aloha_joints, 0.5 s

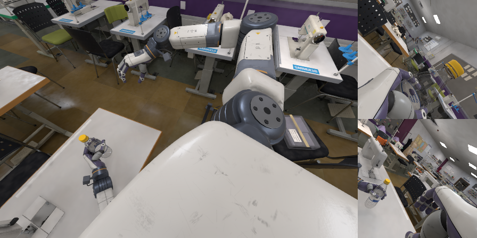R joints 106 75 -115 101 -30 40 109, 538 -271 352, 20 38 -90, 42 80 43, 51, tips 15 14 124, 21 80 125, 4 80 126, -13 80 122, -27 81 110. L joints -1 -1 -14 78 -30 20 121, 570 18 127, 49 -87 11, -87 -49 0, 33, tips 15 -25 123, 21 -76 125, 5 -70 122, -12 -71 120, -28 -104 102. Torso joints 777. Base. Head -51 57. Camera 94 -55 715, 34 -42 -84, -78 -62 0
[-0.009, -0.026, -0.244, 1.360, -0.522, 0.345, 2.118, 0.35, 0.015, -0.025, 0.123, 0.021, -0.076, 0.125, 0.005, -0.070, 0.122, -0.012, -0.071, 0.120, -0.028, -0.104, 0.102, 1.845, 1.306, -1.999, 1.754, -0.516, 0.696, 1.903, 0.53, 0.015, 0.014, 0.124, 0.021, 0.080, 0.125, 0.004, 0.080, 0.126, -0.013, 0.080, 0.122, -0.027, 0.081, 0.110, 0.777, 0.000, 0.000, 0.000, -0.899, 0.999]

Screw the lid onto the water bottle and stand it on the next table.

[0.008, -0.026, -0.248, 1.292, -0.438, 0.388, 2.031, 0.19, 0.018, -0.044, 0.119, 0.021, -0.062, 0.123, 0.004, -0.067, 0.121, -0.012, -0.069, 0.119, -0.028, -0.104, 0.102, 1.844, 1.305, -1.999, 1.753, -0.515, 0.696, 1.902, 0.53, 0.014, 0.014, 0.124, 0.021, 0.080, 0.125, 0.004, 0.080, 0.126, -0.013, 0.080, 0.122, -0.027, 0.081, 0.109, 0.777, 0.000, 0.000, 0.000, -0.898, 0.999]
